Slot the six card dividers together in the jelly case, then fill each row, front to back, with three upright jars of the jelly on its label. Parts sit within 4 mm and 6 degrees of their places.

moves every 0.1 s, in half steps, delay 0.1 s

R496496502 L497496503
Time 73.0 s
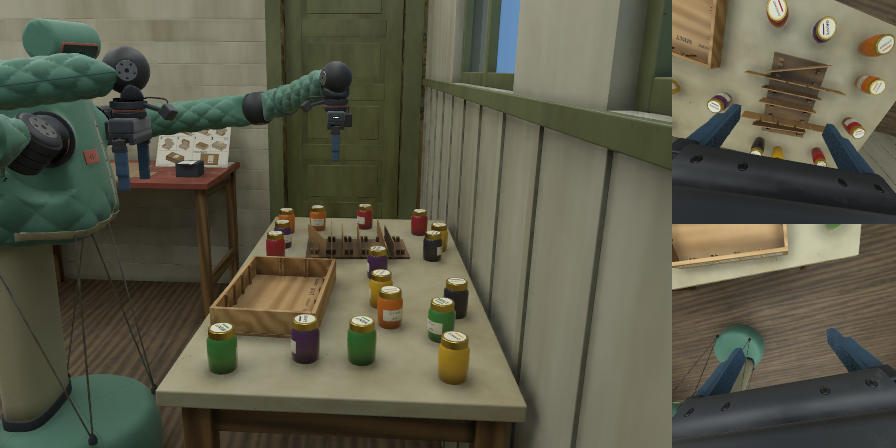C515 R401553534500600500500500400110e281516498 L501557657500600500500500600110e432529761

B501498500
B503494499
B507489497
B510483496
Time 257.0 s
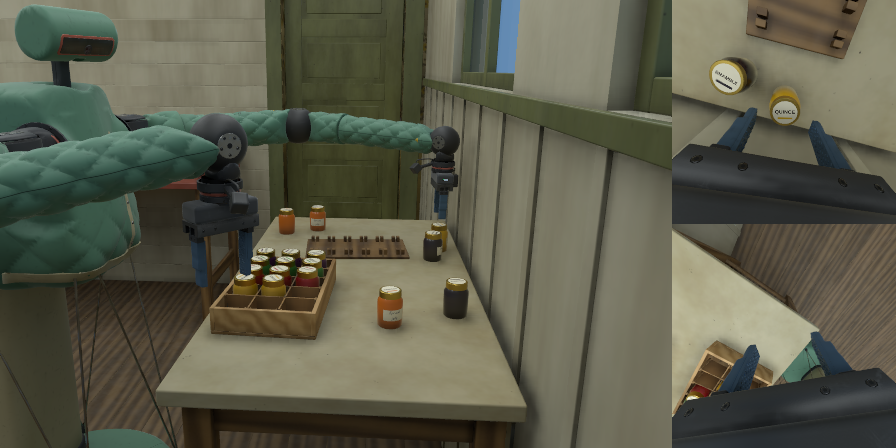C515 R456579467500600500427500432070e345541407 L578602668499600500500500600070e467540729

hold
R497496499
hold
hold
hold
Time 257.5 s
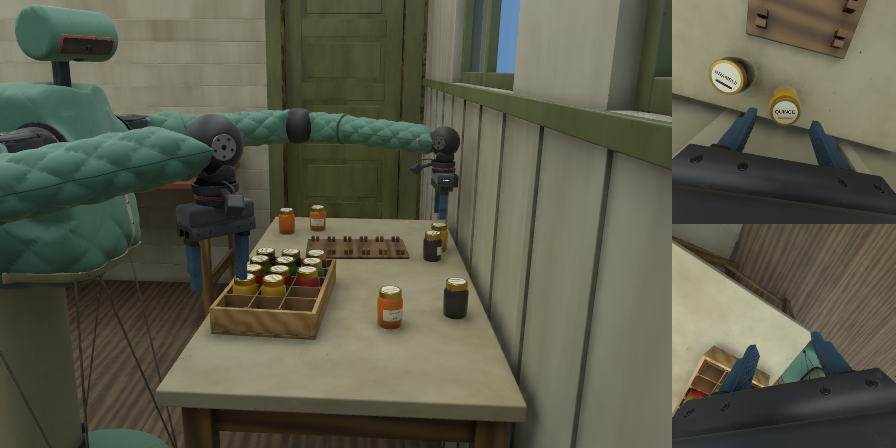C515 R456579464500600500427500432070e344541407 L578602667499600500500500600070e467540729

R497498503502500499500
L497498503
R499496503 L498498505
hold
hold
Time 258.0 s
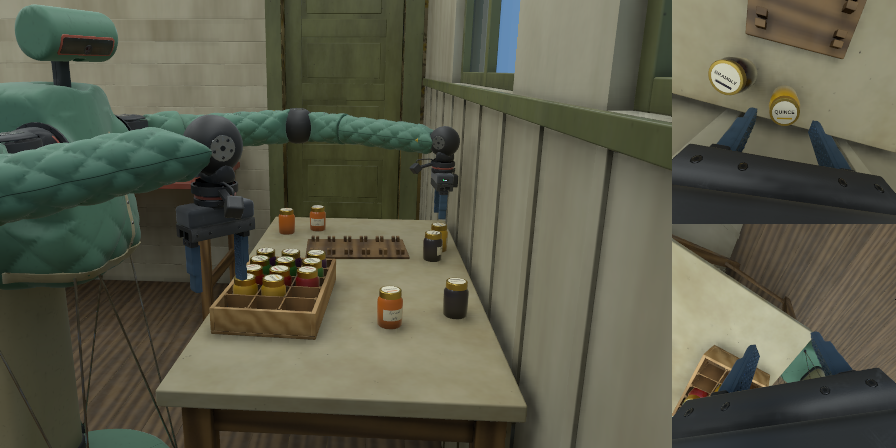C515 R456579465500600501427500432070e344541407 L578602668499600500500500600070e467540729

hold
L496508502
L496520502
L499534503
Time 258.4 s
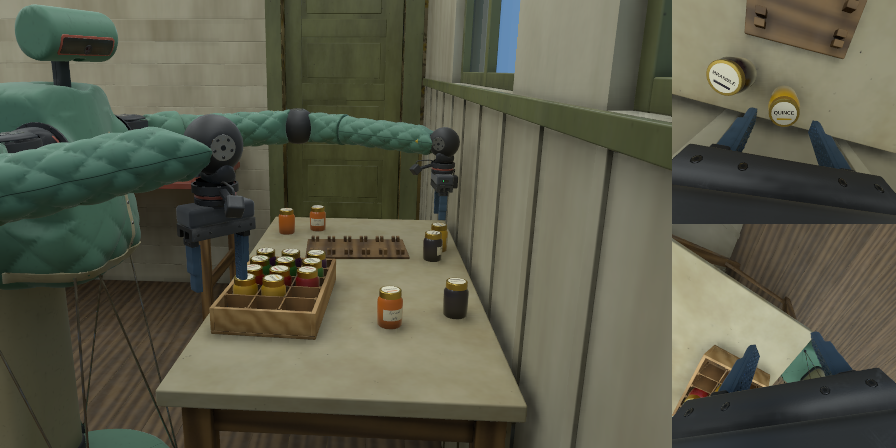C515 R456579464500600501427500432070e344541407 L578604668499600500500500600070e467542729

L500540504
L499532503
L496520502
R496496502 L496508502
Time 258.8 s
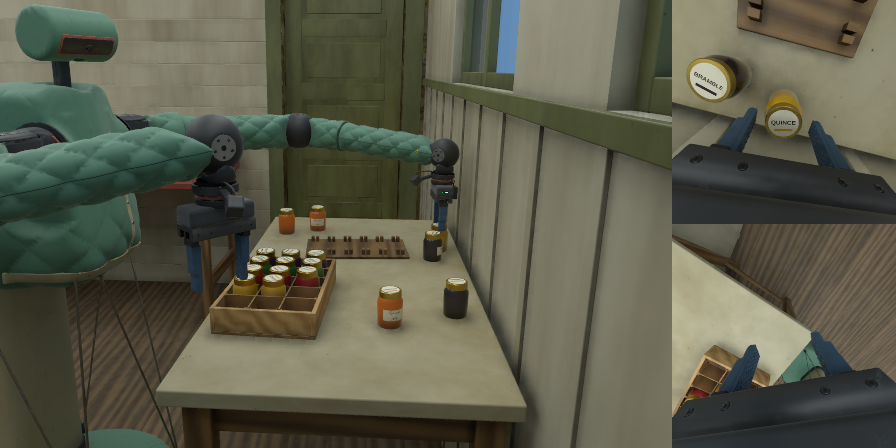C515 R456579465500600501427500432070e344541407 L578612668499600500500500600070e467545729

hold
hold
L498498501499500498460
L498498501499500498460
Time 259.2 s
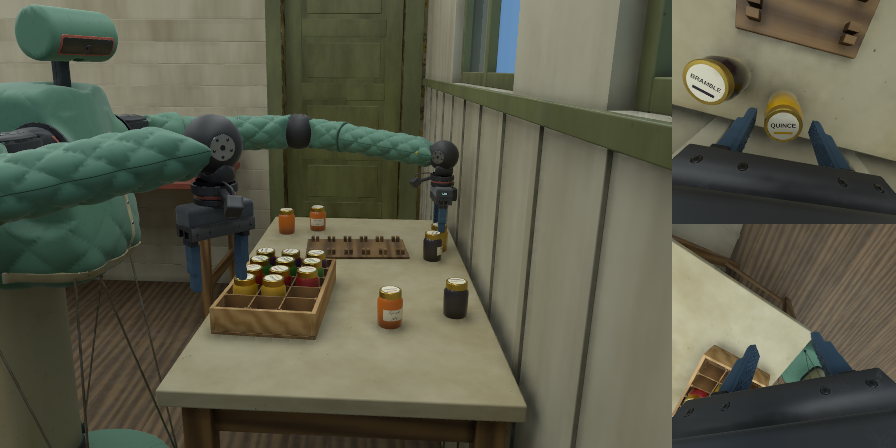C515 R456579464500600501427500432070e344541407 L578612668499600500500500600069e467545729

L499498503500500500460
L499498503500500500460
L499498503500500500490
L497498503500500500490
L497498503500498500490
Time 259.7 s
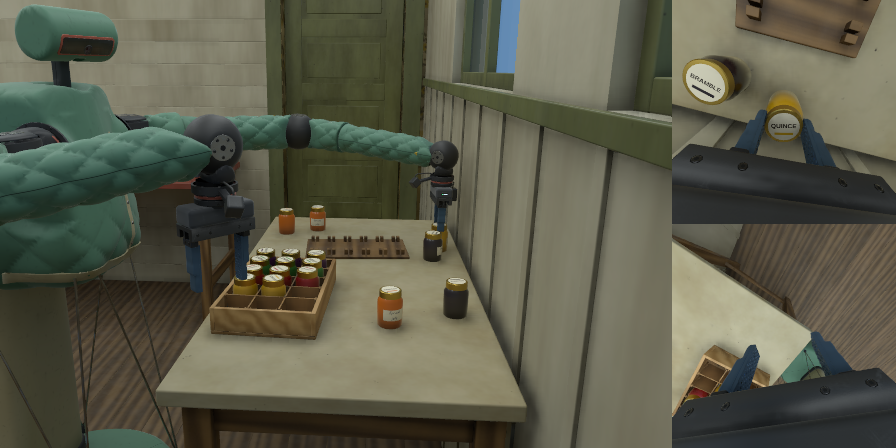C515 R456579464500600501427500432070e344541407 L578612668499600500500500600046e467545729

hold
L498498501500500500500
hold
hold
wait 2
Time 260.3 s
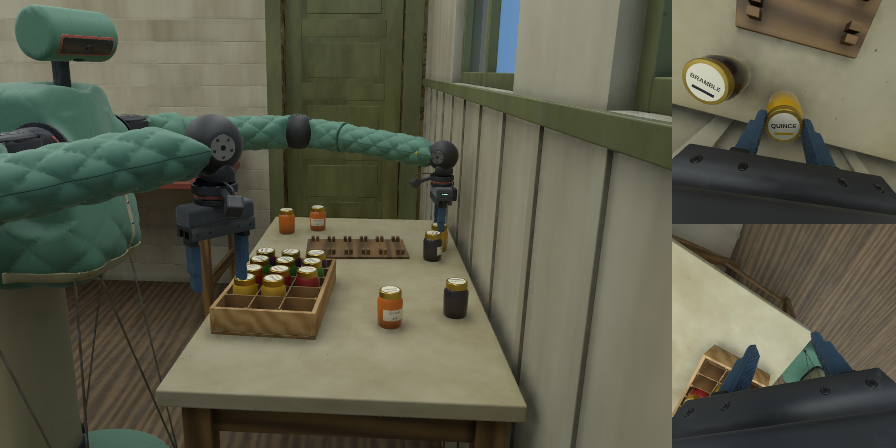C515 R456579465500600501427500432070e344541407 L578612668500600500500500600046e467545729

hold
L499484503
L498466501
L496436500
L491412495
L485402485500498500500
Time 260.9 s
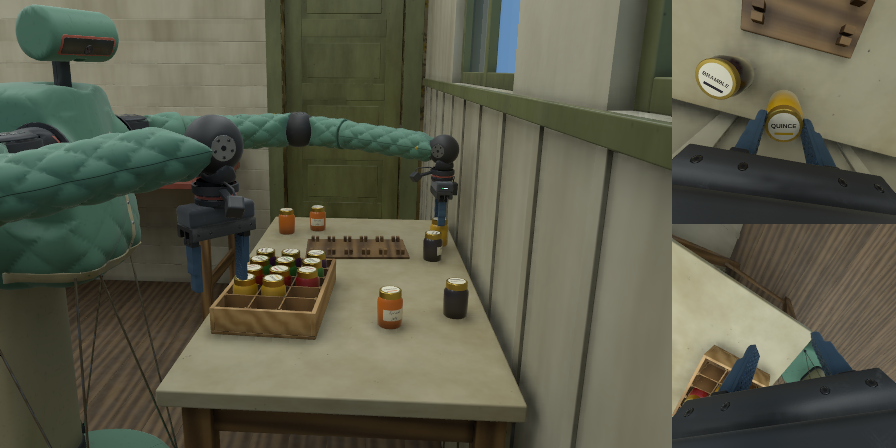C515 R456579465500600501427500432070e344541407 L578603668499600500500500600046e467540730

L474410472500496500500
L462438454500494500500
L452468441498492501500
L442488429498492501500
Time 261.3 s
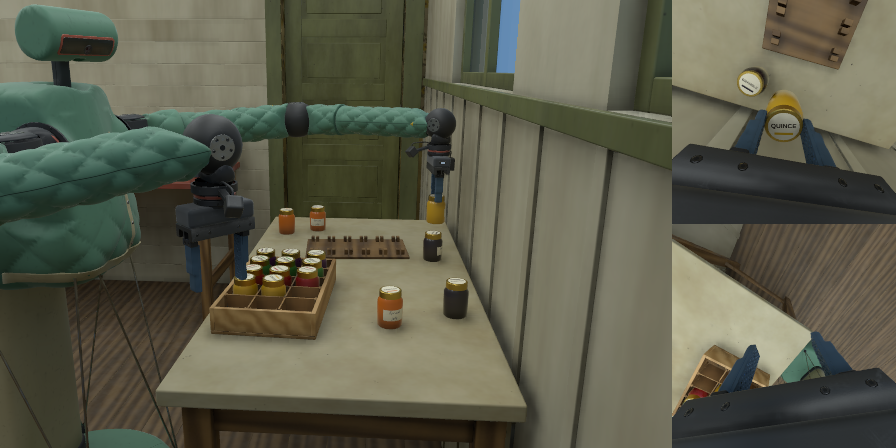C515 R456579464500600501427500432070e344541407 L571588659500600500496500600046e466535731

L435494422500492500500e507494486
Re514494502 L430498417500490500500
L432496416498490501500
L431496415498490501500
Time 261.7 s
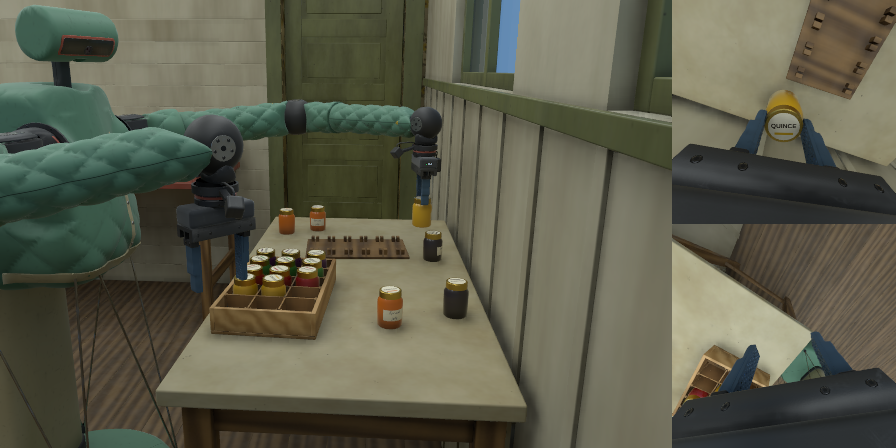C515 R456579464500600501427500432070e344540407 L558587642500600500489500599046e466533730

L431498415501490502500
L432498416501490502500
L432496416498490501500
L433496418497492499500
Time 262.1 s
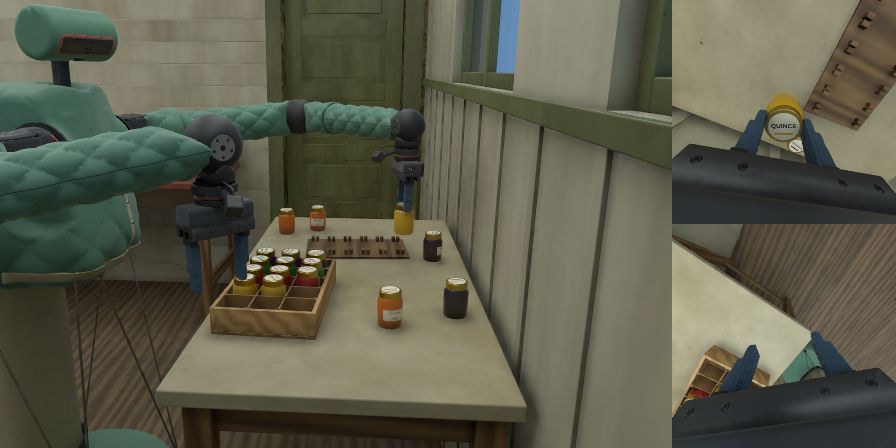C515 R456579464500600501427500432070e344541407 L543587623499600500481499598046e469533725

L433496418500492500500e522498455
L432496416500490500500e525496447
L434494416500490500500e524496446
L432496416498490501500
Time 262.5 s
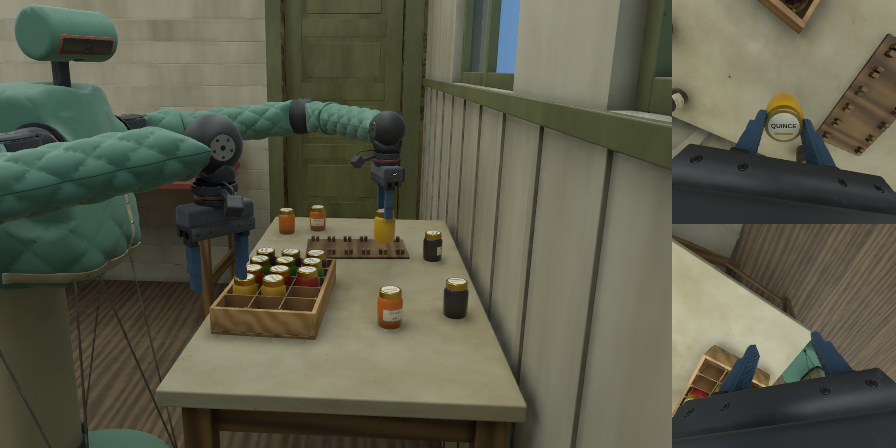C515 R456579464500600501427500432070e344541407 L529587604500600500474500597046e473531716

L432496416498490501500
L431494415500490500500
L430494417500490500500
L430496415500490500500
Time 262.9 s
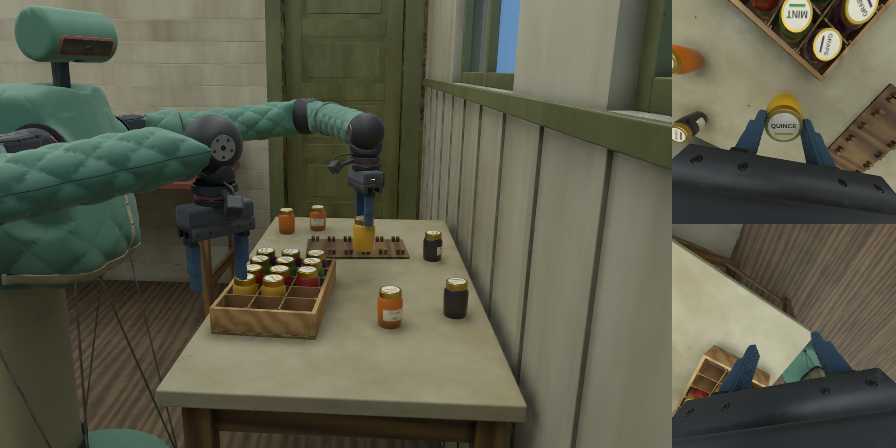C515 R456579464500600501427500432070e344541407 L514587585500600500467500594046e477531704

L432496416498492501500e522496422
L435496417498492501500
L433496418500490500500
L433498418500490500500
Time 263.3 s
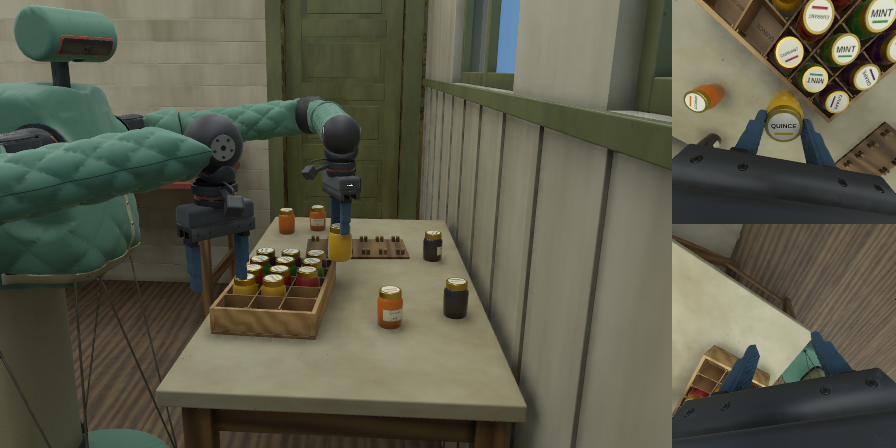C515 R456579464500600501427500432070e344541407 L500587566499600500460500592046e481529689

L434496420500490500500
L440496430500492500500
L453494444497494499500
L468494462497496499500
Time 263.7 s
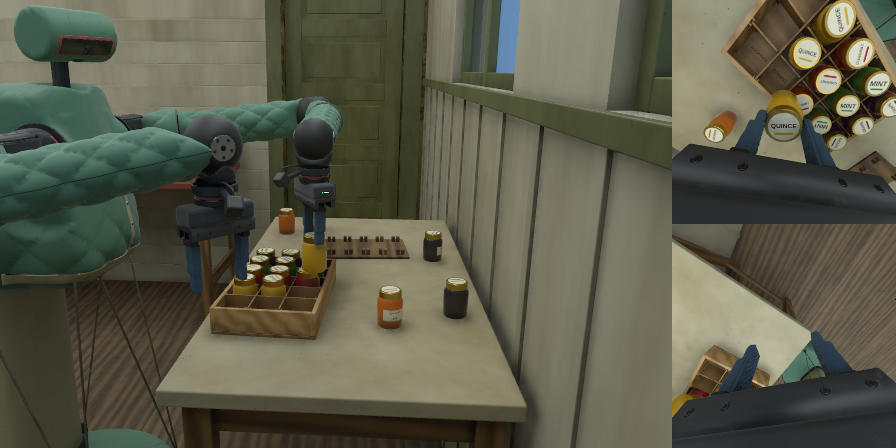C515 R456579464500600501427500432070e345541407 L487587549499600500454499589046e483528675

L479496478
L490496491500498500500
hold
hold
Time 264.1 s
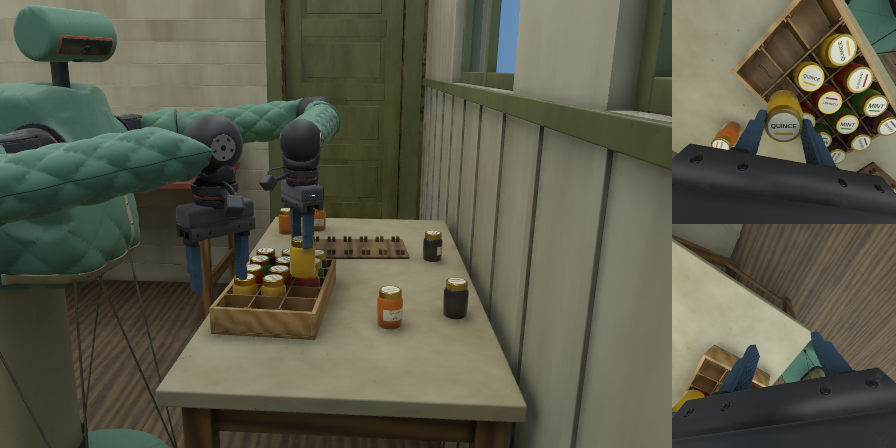C515 R456579465500600501427500432070e345541407 L483587545500600500453500588046e484528671

hold
L499508503e501506488
L499522503
L499540503
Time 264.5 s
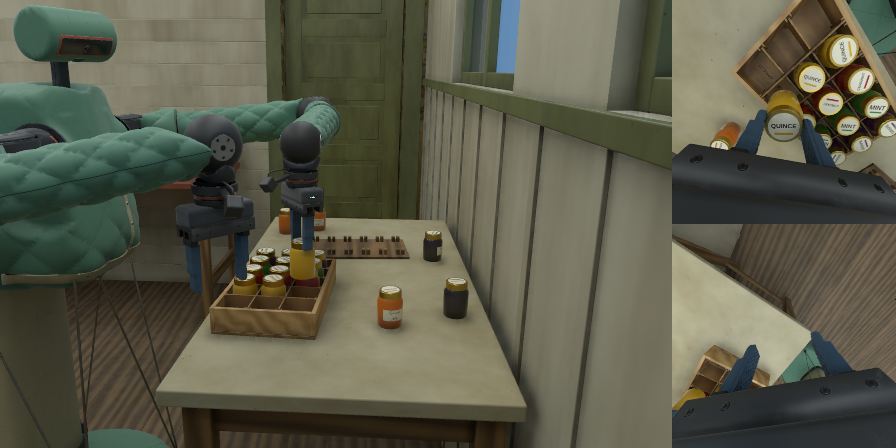C515 R456579464500600501427500432070e345541407 L483590545500600500453500588046e484529671

L499552503
L499558503
L497556503
L496550502
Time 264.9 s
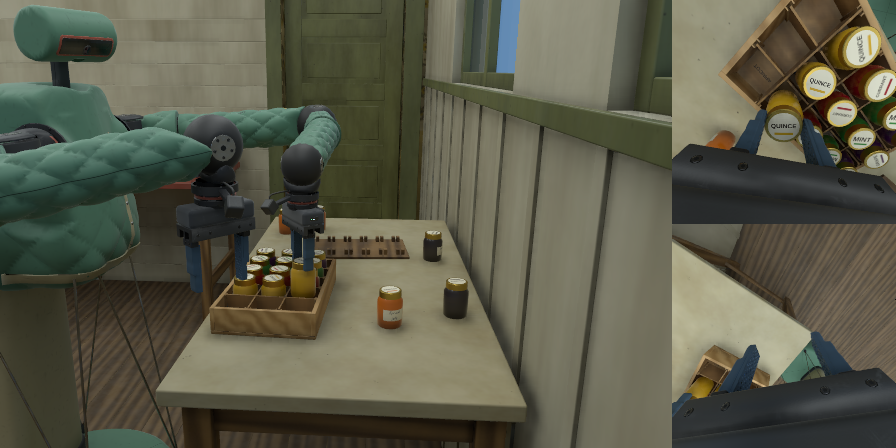C515 R456579464500600501427500432070e345541407 L483603545499600500453500588046e485536671

L498540501
L497528503
L499516503500500500510
L499506503500500500509
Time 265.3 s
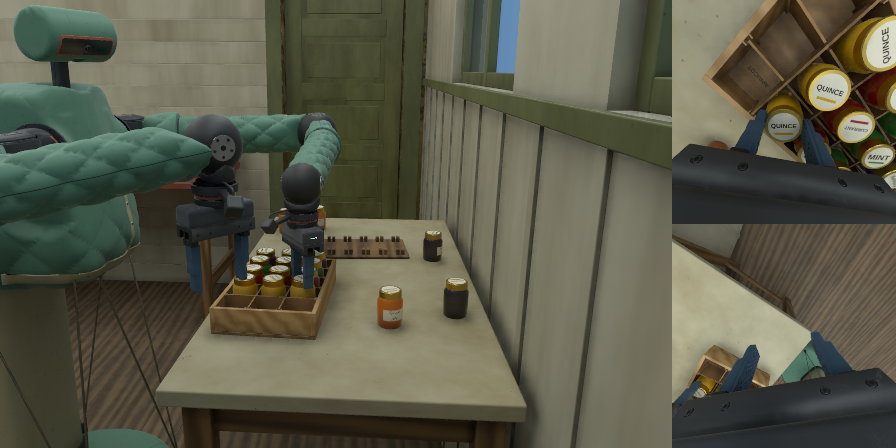C515 R456579464500600501427500432070e345541407 L483610545500600500453500588049e485540671

hold
hold
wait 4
L496484502
L501470502
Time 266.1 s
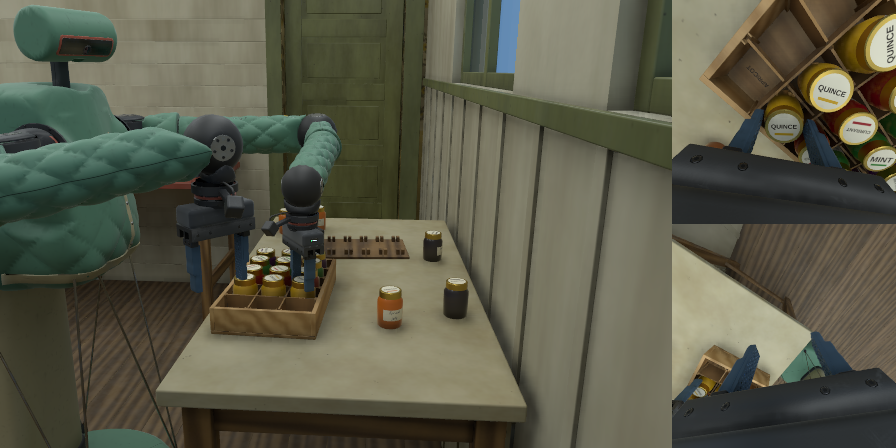C515 R456579464500600501427500432070e345541407 L483610545499600500453500588055e485540671

L513458499
L531456495500500500515
L557470490e501492478
L585486484e501498469
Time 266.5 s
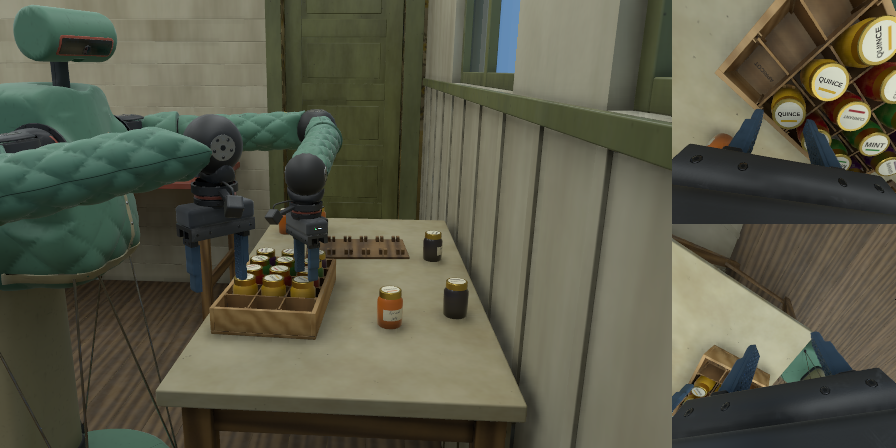C515 R456579464500600501427500432070e345541407 L488602544499600500453500588057e485536669

L597496483
L599498482
L599496482
L597496483
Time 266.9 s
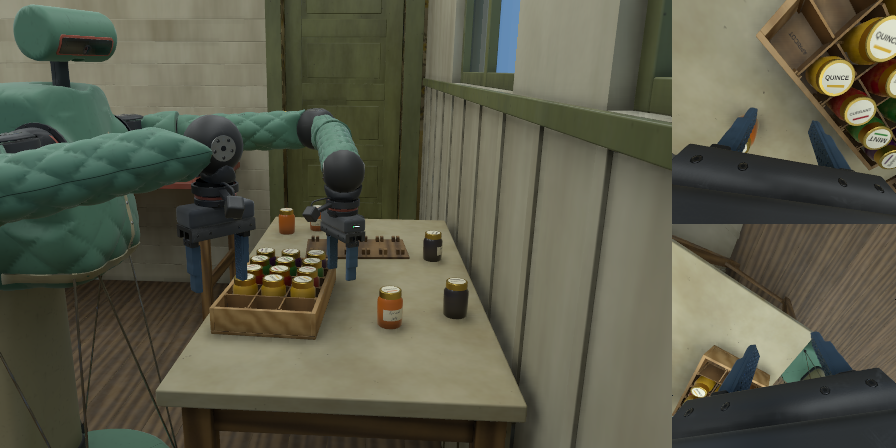C515 R456579464500600501427500432070e345541407 L507602540499600500453499588070e485537664

L585496484
L569496487
L547496492
L527496497
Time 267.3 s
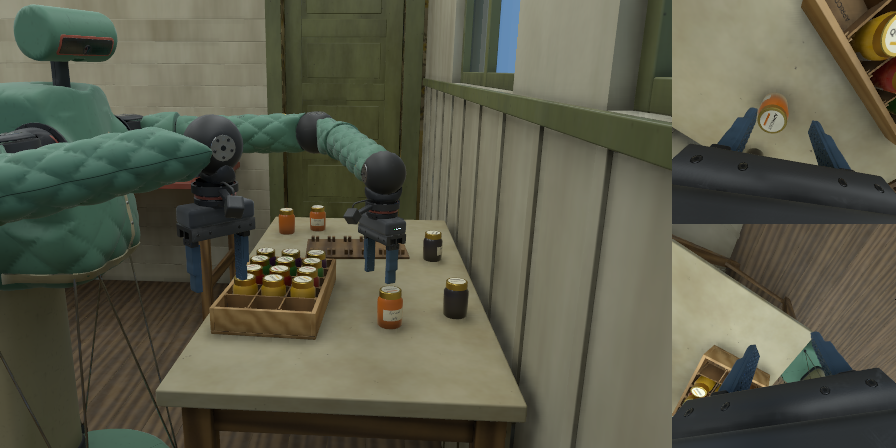C515 R456579464500600501427500432070e345541407 L527602536499600500453499588070e485538655

L511496500
hold
hold
hold
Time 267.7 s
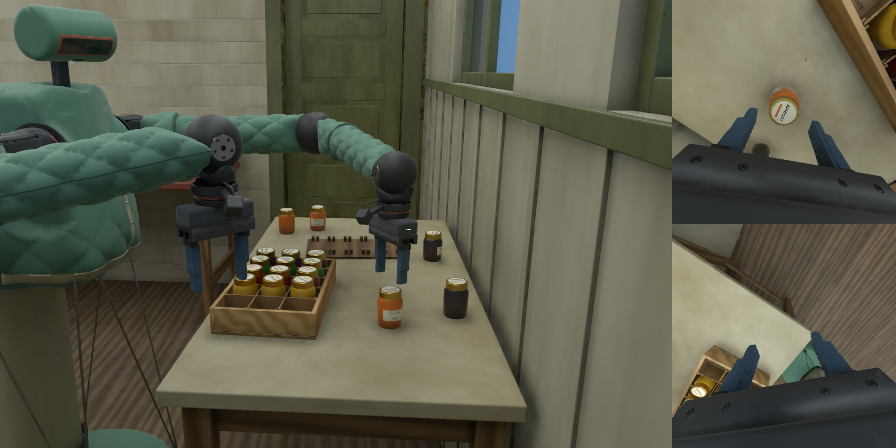C515 R456579465500600501427500432070e344541407 L530602535499600500453500588070e485538654

L499508503
L499520503
L499532503
L500540504
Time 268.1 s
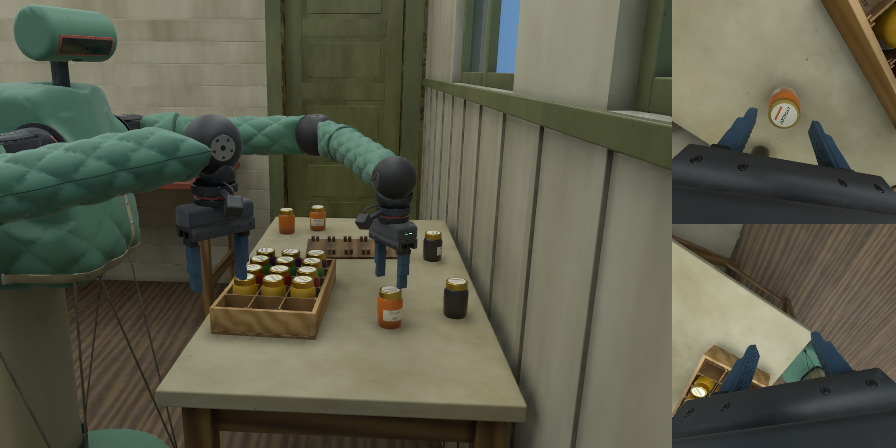C515 R456579464500600501427500432070e345541407 L530606535499600500453500588070e485541654

L499534503
L499520503
L497508503
L497500503
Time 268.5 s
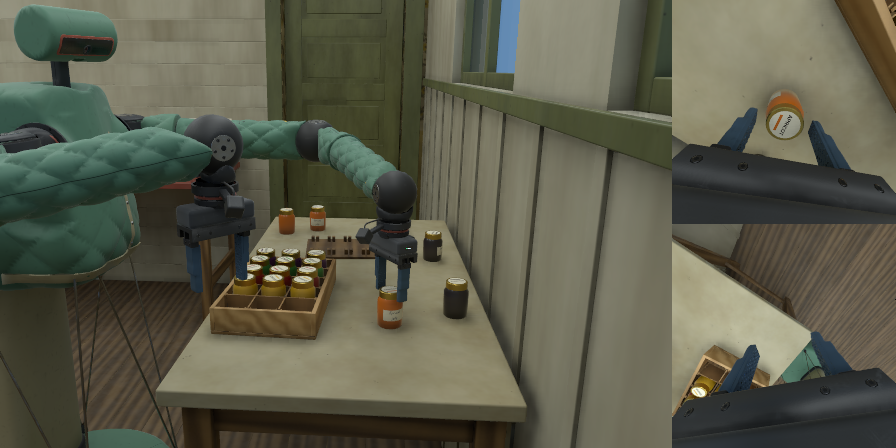C515 R456579464500600501427500432070e344541407 L530612536499600500453500588070e485544654

hold
L498496501500500500460
L498498501500500500460
L499498503500500500460
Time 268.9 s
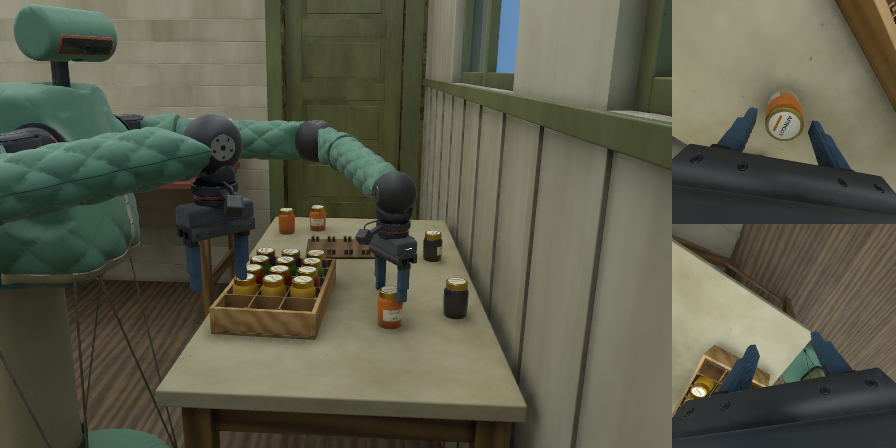C515 R456579464500600501427500432070e344541407 L530612535499600500453500588064e485544654

L497496503500500500460
L497496503500500500460
L497496503500500500490
L499496503500500500490
L498496501500500500490
hold
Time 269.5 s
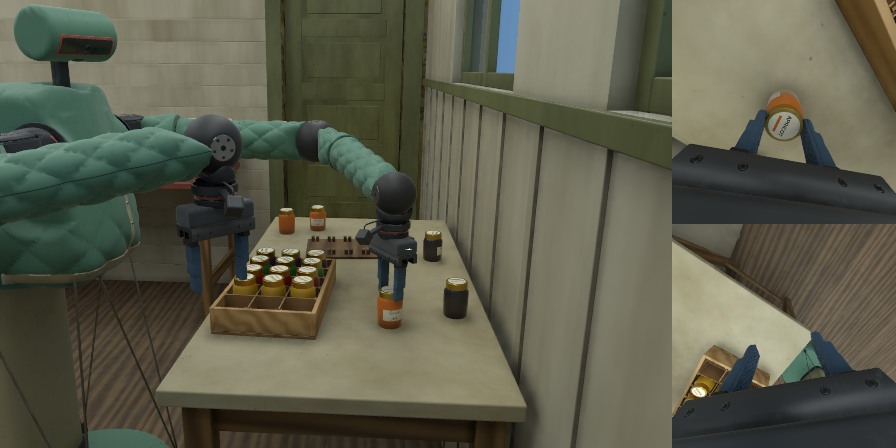C515 R456579464500600501427500432070e344541407 L530612536499600500453500588046e485544654

hold
hold
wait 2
L497482503
L497462503
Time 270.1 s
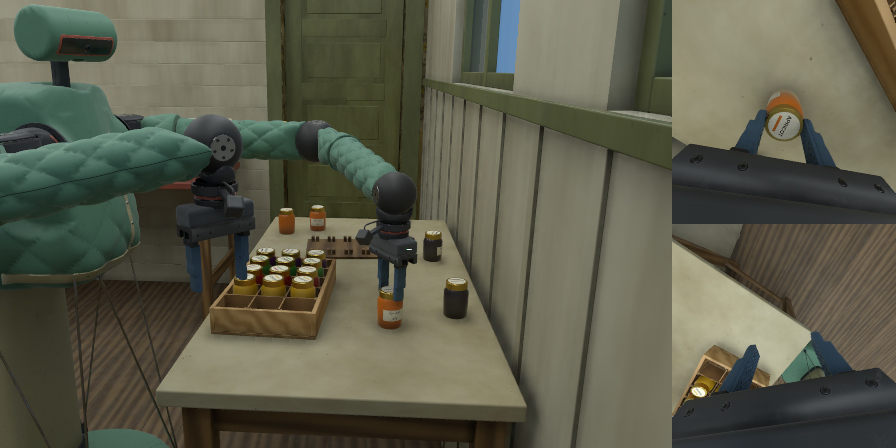C515 R456579464500600501427500432070e344541407 L530611536499600500453499588046e485543654

L492432501
L483408501
L463404501
L441414500
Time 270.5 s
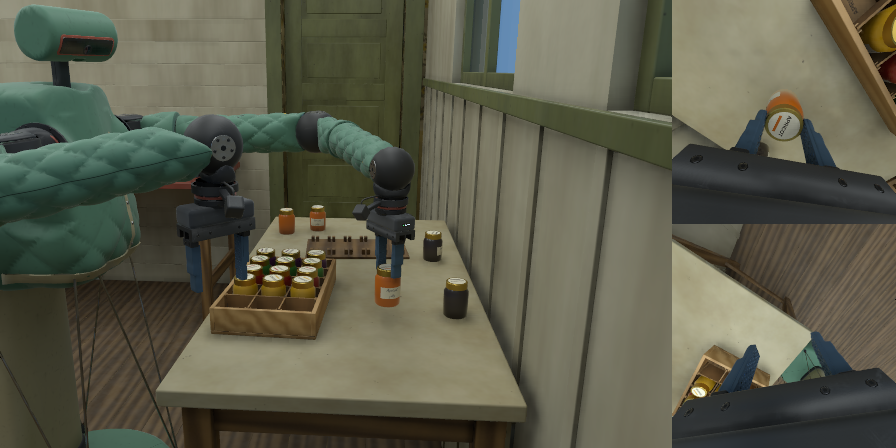C515 R456579464500600501427500432070e344541407 L526595535499600500453500588046e485535656

L416442498e497472503
L398470497e498482505
L387488498
L385492498
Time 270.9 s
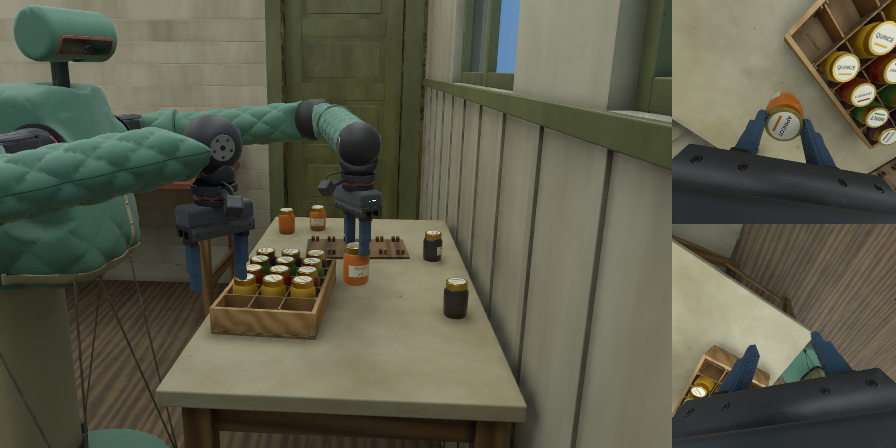C515 R456579464500600501427500432070e344541407 L506587535500600500453500588046e484529660

L385496498
L385498497
L386498496
L385498497
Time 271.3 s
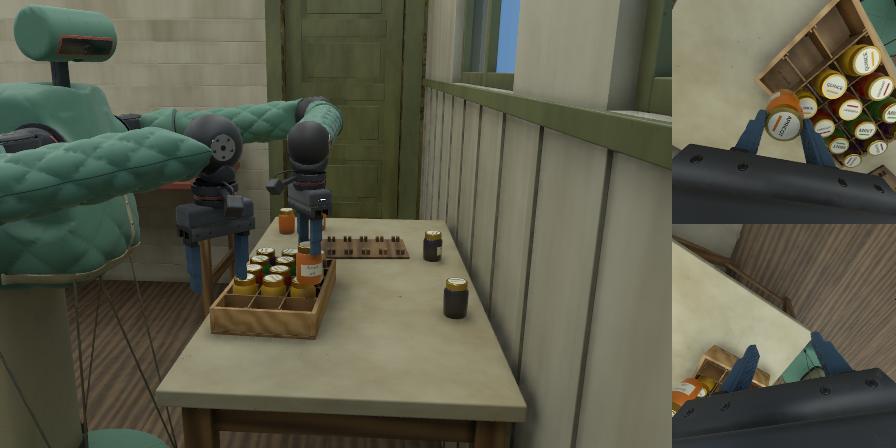C515 R456579464500600501427500432070e345541407 L481587534500600500453500588046e484528660

L385498497e499496478
L389496497
L401496498
L417498500
